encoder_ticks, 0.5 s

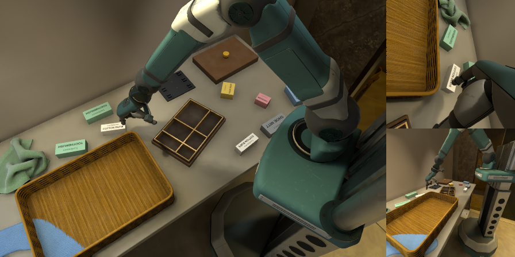R joints -15 38 109 6 -14, 575 144 927, -12 -18 -98, 88 44 -19, 69, tips 15 -12 123, 15 102 125, 6 43 74. Torso joints 706. Base. Camera 125 486 1704, 30 -46 -84, -84 -55 0
1878,2485,3288,2117,1888,69,15,-12,123,15,102,125,6,43,74,706,0,0,2048

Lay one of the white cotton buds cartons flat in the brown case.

1862,2638,3142,1947,1686,69,15,-12,123,15,105,123,6,43,74,706,0,0,2048
